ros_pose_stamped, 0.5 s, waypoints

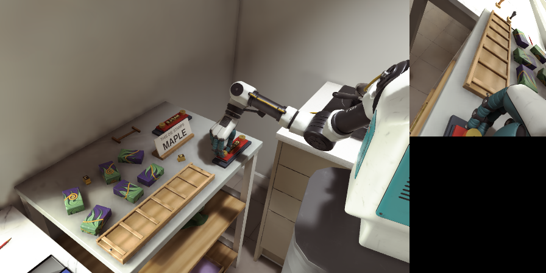R 463 -352 907, -2 -1 -100, 31 95 -2, 22, tips 15 27 125, 24 64 125, 6 64 126, -10 41 66, -21 39 60. Base. Camera 144 562 1654, 33 -75 -58, -90 -43 4
pose: {position: {x: 0.4627, y: -0.3525, z: 0.9072}, orientation: {x: -0.157, y: -0.988, z: 0.008, w: 0.009}}
gripper: {position: 0.0222}
thumb: {thumb_x: 0.0149, thumb_y: 0.0266, thumb_z: 0.1246}
index: {index_x: 0.0235, index_y: 0.0638, index_z: 0.1254}
middle: {middle_x: 0.0062, middle_y: 0.0638, middle_z: 0.1258}
ring: {ring_x: -0.0102, ring_y: 0.0406, ring_z: 0.0655}
little: {little_x: -0.0213, little_y: 0.0388, little_z: 0.0597}
base: {forward: 0.0000, left: 0.0000, turn_left: 0.000}

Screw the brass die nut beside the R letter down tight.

pose: {position: {x: 0.4618, y: -0.3533, z: 0.9065}, orientation: {x: -0.562, y: -0.827, z: 0.004, w: 0.011}}
gripper: {position: 0.0038}
thumb: {thumb_x: 0.0167, thumb_y: 0.0450, thumb_z: 0.1193}
index: {index_x: 0.0226, index_y: 0.0569, index_z: 0.1230}
middle: {middle_x: 0.0058, middle_y: 0.0557, middle_z: 0.1223}
ring: {ring_x: -0.0101, ring_y: 0.0406, ring_z: 0.0603}
little: {little_x: -0.0202, little_y: 0.0402, little_z: 0.0545}
